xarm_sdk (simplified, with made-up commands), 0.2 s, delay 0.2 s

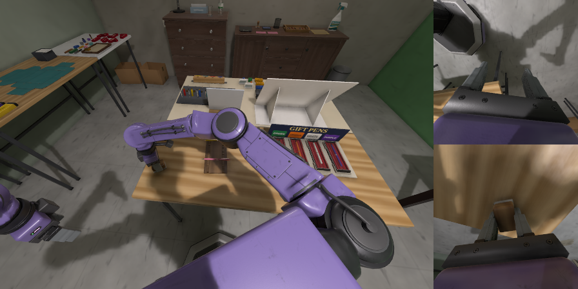R 541 81 29, 0 -1 -100, -100 -2 0, 37. L 360 340 143, 0 0 -100, 78 63 0, 75. Base. Head -24 52. Camera 119 -30 613, 57 -25 -78, -40 -92 0
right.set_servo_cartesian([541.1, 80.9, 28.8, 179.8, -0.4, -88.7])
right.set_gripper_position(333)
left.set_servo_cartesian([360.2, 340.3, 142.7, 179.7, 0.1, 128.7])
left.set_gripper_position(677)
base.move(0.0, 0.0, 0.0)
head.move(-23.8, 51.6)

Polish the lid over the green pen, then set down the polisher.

right.set_servo_cartesian([540.9, 80.4, 26.0, 179.9, -0.4, -88.8])
right.set_gripper_position(586)
left.set_servo_cartesian([360.0, 340.3, 142.8, 179.8, 0.1, 128.7])
base.move(0.1, 0.0, 0.0)
